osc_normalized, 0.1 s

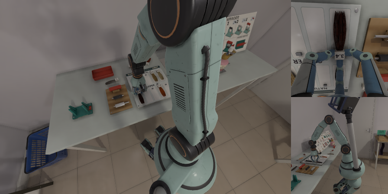R 352 -54 29, -3 6 -100, 76 65 2, 20, tips 0 -20 145, 18 11 145, -11 7 142. Base. Camera 25 166 598, 39 -34 -85, -66 -75 0

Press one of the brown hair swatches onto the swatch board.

[0.000, -0.001, 0.037, 0.000, 0.000, 0.000, 0.93, 0.000, 0.000, 0.000, 0.000, 0.000, 0.000, 0.000, 0.000, 0.000, 0.000, 0.000, 0.000]
